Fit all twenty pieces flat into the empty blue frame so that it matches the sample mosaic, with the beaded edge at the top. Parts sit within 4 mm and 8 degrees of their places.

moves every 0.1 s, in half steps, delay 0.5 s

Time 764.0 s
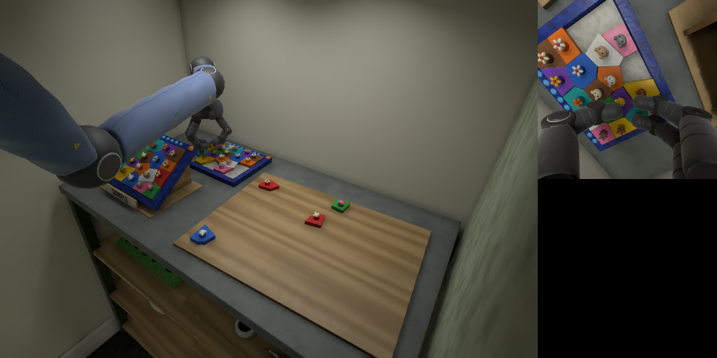C532 R455625497499600500407499464014t500481658i515517660m485517660e415572378

R607496423499488498500
R607496425499488498500
R607494425498488499500
R607494425498488499500
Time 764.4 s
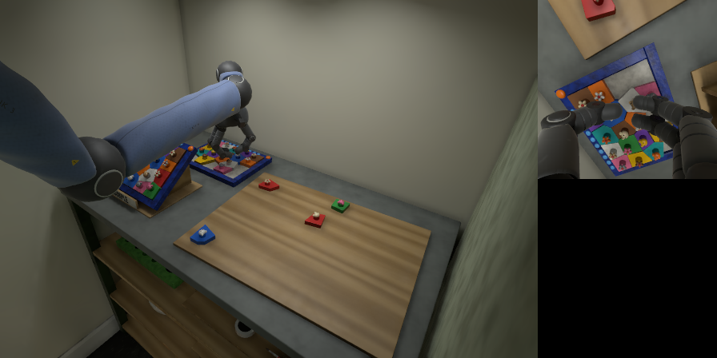C532 R478625481499600500411499455014t500481658i515517660m485517660e419574373

R607494425499488498500
R609496423499488496500
R607496423499488496500
R607494423499488498500
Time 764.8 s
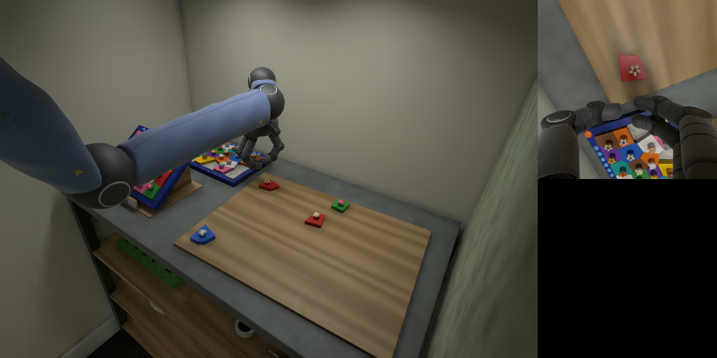C532 R501625464499600501415499447014t500481658i515517660m485517660e427575370

R598496430500490500500
R588500437499490498500
R570506448499492498500
R551510460499494498500
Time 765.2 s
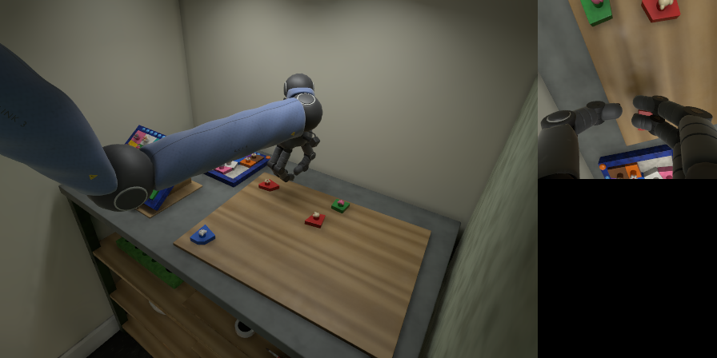C532 R528625446500600500421500439014t500481658i515517660m485517660e439574366

R531510477
R515506487499498498500
R504500493
hold
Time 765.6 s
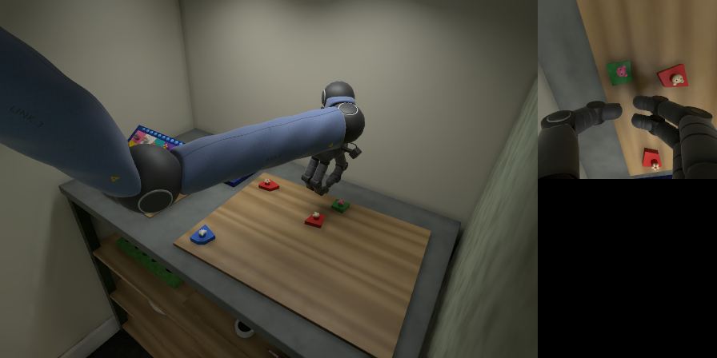C532 R546626434500600500425500433014t500481658i515517660m485517660e452571362

R499496498
hold
hold
hold
